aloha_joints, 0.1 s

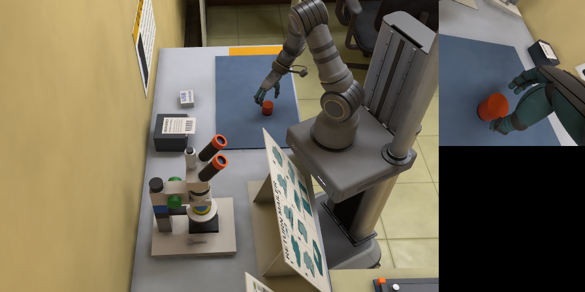R joints 64 30 -35 127 64 62 -151, 123 -294 74, 0 0 -100, 100 9 0, 57, tips 12 4 105, 18 74 105, 3 74 105. Torso joints 575. Base. Camera 792 702 1225, -27 -59 -76, -89 45 -3
[1.113, 0.521, -0.617, 2.208, 1.122, 1.082, -2.643, 0.71, 0.012, 0.004, 0.105, 0.018, 0.074, 0.105, 0.003, 0.074, 0.105, 0.575, 0.000, 0.000, 0.000]

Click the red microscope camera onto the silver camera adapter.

[1.111, 0.522, -0.615, 2.208, 1.123, 1.079, -2.642, 0.71, 0.012, 0.004, 0.105, 0.018, 0.074, 0.105, 0.003, 0.074, 0.105, 0.575, 0.000, 0.000, 0.000]
